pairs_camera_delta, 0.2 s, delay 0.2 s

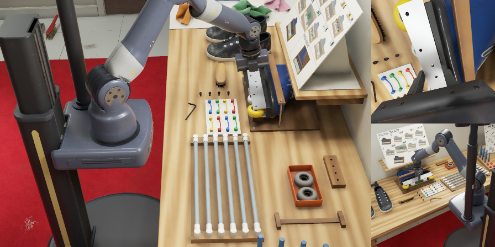R 249 -147 1829, 19 76 62, 98 -15 -12, 44. Base. Camera 1144, -4 -77 -63

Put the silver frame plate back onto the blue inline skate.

position x=+0 y=+1 z=+1 rotation rx=+0.1 ry=+0.1 rz=-0.1 grip=-11 | base forward=+0 left=+0 turn_left=+0.0
